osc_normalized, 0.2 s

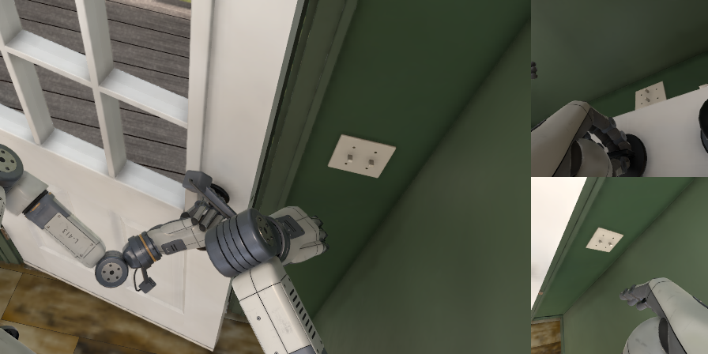R 447 -9 1310, 0 0 -100, 100 0 0, 96, tips 15 -12 123, 21 106 124, 4 106 125, -13 107 122, -28 104 102. L 502 196 1116, 90 44 0, -42 84 -35, 3, tips 12 -39 122, 22 -54 124, 3 -61 125, -13 -55 122, -28 -56 109. Camera 150 -172 2006, 45 32 -83, 74 -65 15

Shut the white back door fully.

[0.000, 0.000, 0.000, 0.000, 0.000, 0.000, -1.00, 0.000, 0.000, 0.000, 0.000, 0.000, 0.000, 0.000, 0.000, 0.000, 0.000, 0.000, 0.000, 0.000, 0.000, 0.000, 0.153, 0.082, 0.004, 0.286, 0.156, 0.059, 1.00, 0.000, 0.000, 0.000, 0.001, 0.006, -0.004, 0.001, -0.008, 0.004, 0.000, 0.000, 0.000, 0.000, 0.000, 0.000]
